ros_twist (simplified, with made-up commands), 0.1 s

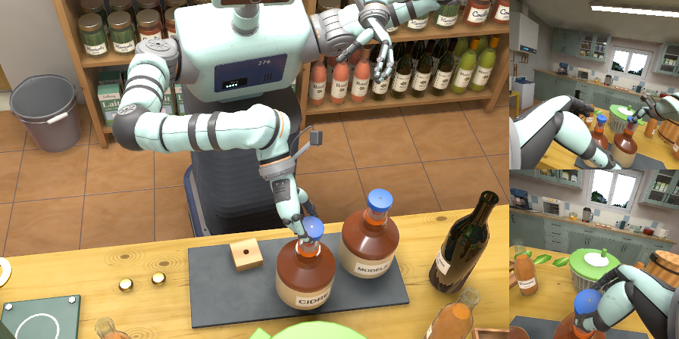R 702 -25 238, 25 49 -84, 89 -45 1, 28, tips 13 10 104, 13 64 105, 6 37 53. L 418 165 344, 47 -74 -49, -88 -46 -15, 81, tips 13 10 103, 18 -89 104, 3 -89 105. Base. Camera 1214 -262 1085, -61 16 -77, 26 97 -1

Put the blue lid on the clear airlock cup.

right_twist: {linear: {x: -0.001, y: -0.004, z: -0.009}, angular: {x: 0.27, y: -0.16, z: 0.00}}
right_gripper: {position: 0.013}
right_thumb: {thumb_x: 0.000, thumb_y: 0.000, thumb_z: 0.000}
right_index: {index_x: 0.000, index_y: 0.000, index_z: 0.000}
right_middle: {middle_x: 0.000, middle_y: 0.000, middle_z: 0.000}
left_twist: {linear: {x: 0.000, y: 0.000, z: 0.000}, angular: {x: 0.00, y: 0.00, z: 0.00}}
left_gripper: {position: 0.081}
left_thumb: {thumb_x: 0.000, thumb_y: 0.000, thumb_z: 0.000}
left_index: {index_x: 0.000, index_y: 0.000, index_z: 0.000}
left_middle: {middle_x: 0.000, middle_y: 0.000, middle_z: 0.000}
cmd_vel: {linear: {x: 0.000, y: 0.000}, angular: {z: 0.00}}
